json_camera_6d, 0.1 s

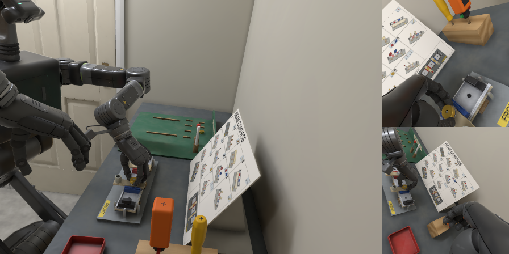R -248 64 459, -11 90 43, 84 -15 52, 64, tips 14 7 124, 21 86 126, 4 87 126, -13 87 122, -27 89 109. L -181 166 814, -11 89 43, -89 -28 37, 17, tips 14 -29 124, 23 -61 125, 6 -61 125, -10 -43 56, -22 -42 51. Base. Camera 593, 11 -90 -43
{"right": {"position": [-0.248, 0.064, 0.459], "rotation": [-0.532, -0.417, 0.737, 0.839, -0.148, 0.523], "gripper": 0.064, "thumb": [0.014, 0.007, 0.124], "index": [0.021, 0.086, 0.126], "middle": [0.004, 0.087, 0.126], "ring": [-0.013, 0.087, 0.122], "little": [-0.027, 0.089, 0.109]}, "left": {"position": [-0.181, 0.166, 0.814], "rotation": [-0.452, 0.344, -0.823, -0.886, -0.284, 0.367], "gripper": 0.017, "thumb": [0.014, -0.029, 0.124], "index": [0.023, -0.061, 0.125], "middle": [0.006, -0.061, 0.125], "ring": [-0.010, -0.043, 0.056], "little": [-0.022, -0.042, 0.051]}, "base": [0.000, 0.000, 0.000]}

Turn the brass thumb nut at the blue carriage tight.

{"right": {"position": [-0.249, 0.064, 0.459], "rotation": [-0.532, -0.417, 0.737, 0.840, -0.148, 0.523], "gripper": 0.064, "thumb": [0.015, 0.007, 0.124], "index": [0.021, 0.086, 0.126], "middle": [0.004, 0.087, 0.125], "ring": [-0.013, 0.087, 0.121], "little": [-0.027, 0.089, 0.109]}, "left": {"position": [-0.181, 0.167, 0.813], "rotation": [-0.349, 0.375, -0.859, -0.931, -0.245, 0.271], "gripper": 0.017, "thumb": [0.014, -0.028, 0.124], "index": [0.024, -0.062, 0.125], "middle": [0.006, -0.062, 0.125], "ring": [-0.011, -0.043, 0.056], "little": [-0.022, -0.042, 0.051]}, "base": [0.000, 0.000, 0.000]}
